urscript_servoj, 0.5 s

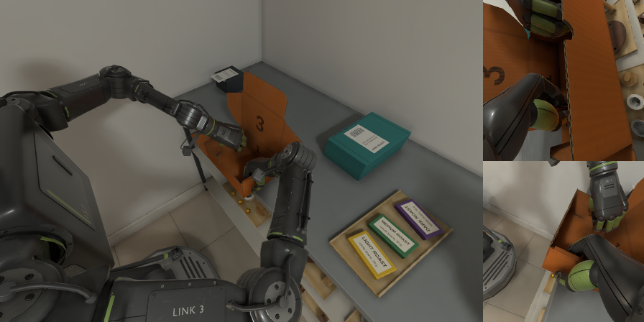R joints 60 29 -61 76 97 -82 -46, 471 -82 845, -25 -1 -97, 1 100 -1, 8, tips 16 41 124, 21 61 124, 4 65 124, -12 63 121, -27 63 109. L joints 74 40 -93 107 37 -50 15, 532 99 839, 41 24 -88, -51 86 0, 0, tips 15 -40 124, 20 -52 124, 3 -51 125, -13 -51 121, -28 -50 109. Torso joints 385. Base. Camera 249 -405 1428, 34 56 -75, 81 -58 -7
servoj([1.0533, 0.4999, -1.0578, 1.3295, 1.7015, -1.4298, -0.8028]) # right
rq_move(235) # right
set_thumb([0.016, 0.041, 0.124]) # right
set_index([0.021, 0.061, 0.124]) # right
set_middle([0.004, 0.065, 0.124]) # right
set_ring([-0.012, 0.063, 0.121]) # right
set_little([-0.027, 0.063, 0.109]) # right
servoj([1.2836, 0.7015, -1.6171, 1.8624, 0.6410, -0.8772, 0.2645]) # left
rq_move(255) # left
set_thumb([0.015, -0.040, 0.124]) # left
set_index([0.020, -0.052, 0.124]) # left
set_middle([0.003, -0.051, 0.125]) # left
set_ring([-0.013, -0.051, 0.121]) # left
set_little([-0.028, -0.050, 0.109]) # left
set_torso([0.385])
set_base([0.000, 0.000, 0.0000])

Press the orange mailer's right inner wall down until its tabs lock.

servoj([1.0654, 0.4800, -1.0655, 1.3190, 1.6879, -1.4299, -0.7889]) # right
rq_move(228) # right
set_thumb([0.017, 0.038, 0.124]) # right
set_index([0.021, 0.063, 0.124]) # right
set_middle([0.004, 0.068, 0.124]) # right
set_ring([-0.012, 0.065, 0.121]) # right
set_little([-0.027, 0.066, 0.109]) # right
servoj([1.2778, 0.6969, -1.6211, 1.8577, 0.6438, -0.8745, 0.2659]) # left
set_thumb([0.015, -0.037, 0.124]) # left
set_index([0.021, -0.054, 0.124]) # left
set_middle([0.003, -0.053, 0.125]) # left
set_ring([-0.013, -0.054, 0.121]) # left
set_little([-0.027, -0.052, 0.109]) # left
set_base([0.000, 0.000, 0.0002])
